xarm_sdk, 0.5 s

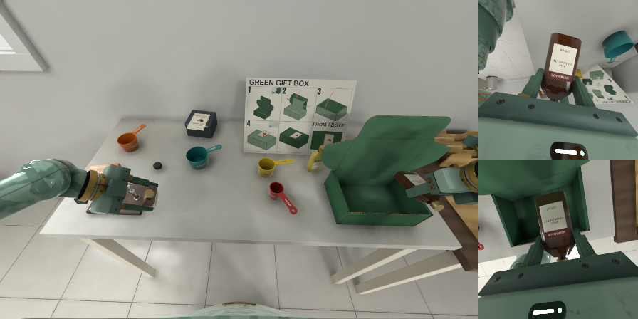R 381 -484 1040, 31 -1 -95, -4 -100 0, 55. L 387 247 1008, 22 -65 -73, 94 -4 33, 55. Base. Head 0 49. Camera 114 0 1477, 66 0 -75, 0 -100 0
right.set_servo_cartesian([381.2, -484.4, 1039.5, 179.9, -18.0, -2.4])
right.set_gripper_position(422)
left.set_servo_cartesian([387.2, 246.6, 1007.9, 155.6, 37.2, 72.1])
left.set_gripper_position(422)
base.move(0.0, 0.0, 0.0)
head.move(0.1, 48.7)

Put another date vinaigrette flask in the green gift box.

right.set_servo_cartesian([380.8, -484.3, 1039.8, 180.0, -18.1, -2.4])
right.set_gripper_position(344)
left.set_servo_cartesian([382.6, 285.7, 1010.2, 157.6, 5.2, 40.3])
left.set_gripper_position(345)
base.move(-0.1, 0.1, 0.0)
